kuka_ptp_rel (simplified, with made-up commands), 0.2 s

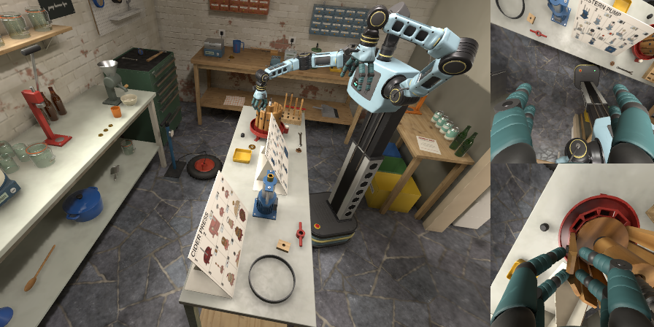R joints 71 41 -81 59 -99 79 0, 580 -322 210, 0 2 -100, -95 -32 -1, 17, tips 19 -16 131, 19 18 131, -19 12 130, -19 -12 130. L joints -4 140 35 98 -35 102 -58, 368 258 645, 0 0 -100, 0 -100 0, 112, tips 19 66 131, 19 -66 131, -19 -66 131, -19 66 131. Torso joints 924. Base. Camera 1007 1108 1022, -18 -73 -66, -98 20 6

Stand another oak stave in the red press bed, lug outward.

R: PTP_REL {A1 0.00, A2 0.03, A3 0.00, A4 0.06, A5 0.00, A6 0.00, A7 0.03}
R: GRIP(21.3)
R: SET_index({index_x 0.0, index_y -1.9, index_z -0.1})
R: SET_middle({middle_x 0.0, middle_y 1.6, middle_z 0.0})
